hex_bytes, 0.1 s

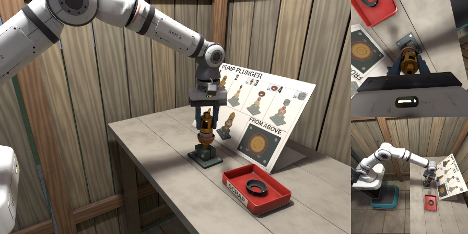R 97 334 713, 0 100 0, -100 0 -8, 41. Camera 463, 0 39 92, 100 1 0

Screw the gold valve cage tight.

8008008007FF800AB6BA2
